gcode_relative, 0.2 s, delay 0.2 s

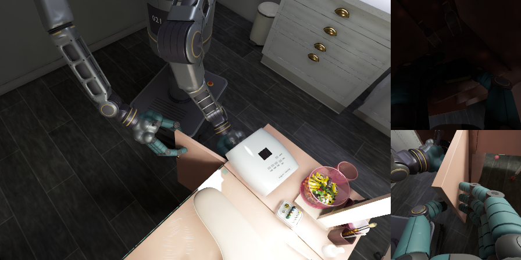R 542 321 639, -21 80 -56, 98 14 -17, 14, tips 0 -23 231, 37 20 234, 0 20 234, -37 20 234. L 466 666 551, 34 81 -47, 76 -54 -37, 61, tips 0 48 232, 37 -42 235, 0 -42 235, -37 -47 235. Camera 930 566 1534, -47 -21 -85, -48 87 5

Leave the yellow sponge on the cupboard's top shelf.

T1 G91 G1 X0.0 Y0.1 Z0.0 A0.0 B0.0 C0.0 S0.1
T2 G91 G1 X0.0 Y-12.7 Z0.2 A0.0 B0.0 C0.0 S60.1
